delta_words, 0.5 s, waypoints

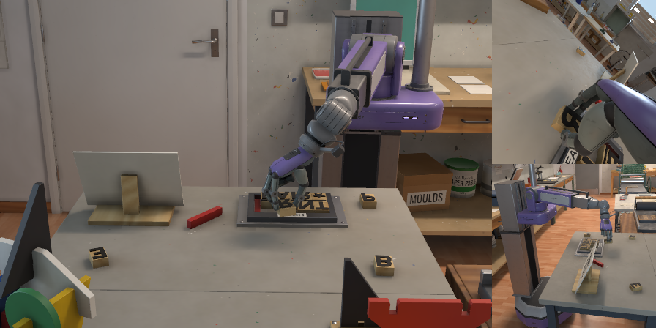R 93 593 1360, -2 100 -2, -98 -2 -19, 32, tips 14 23 122, 24 70 123, 7 71 123, -8 29 64, -17 31 57. Base. Camera 673, 0 34 94, 100 0 0

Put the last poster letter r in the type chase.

R left 2 down 7 away 3 tipaway 1 cw 12 close 15t502521494i499488498m499489497r500500500l500500501 B500500500
